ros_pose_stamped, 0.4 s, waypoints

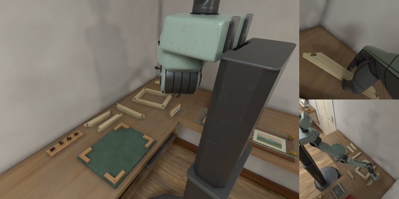R 568 -648 70, 0 -1 -100, 17 -99 1, 18, tips 20 29 148, 21 81 150, 8 52 78, -13 50 70. Base. Camera -174 414 720, 57 -62 -54, -73 -68 1
pose: {position: {x: 0.5676, y: -0.6484, z: 0.0705}, orientation: {x: 0.996, y: 0.086, z: 0.000, w: 0.005}}
gripper: {position: 0.0183}
thumb: {thumb_x: 0.0196, thumb_y: 0.0289, thumb_z: 0.1482}
index: {index_x: 0.0207, index_y: 0.0808, index_z: 0.1498}
middle: {middle_x: 0.0080, middle_y: 0.0520, middle_z: 0.0781}
ring: {ring_x: -0.0135, ring_y: 0.0498, ring_z: 0.0700}
base: {forward: 0.0000, left: 0.0000, turn_left: 0.000}

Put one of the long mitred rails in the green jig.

pose: {position: {x: 0.5673, y: -0.6483, z: 0.0810}, orientation: {x: 0.996, y: 0.086, z: -0.001, w: 0.003}}
gripper: {position: 0.0035}
thumb: {thumb_x: 0.0216, thumb_y: 0.0429, thumb_z: 0.1462}
index: {index_x: 0.0223, index_y: 0.0683, index_z: 0.1468}
middle: {middle_x: 0.0080, middle_y: 0.0539, middle_z: 0.0751}
ring: {ring_x: -0.0135, ring_y: 0.0510, ring_z: 0.0680}
base: {forward: 0.0001, left: 0.0000, turn_left: 0.000}
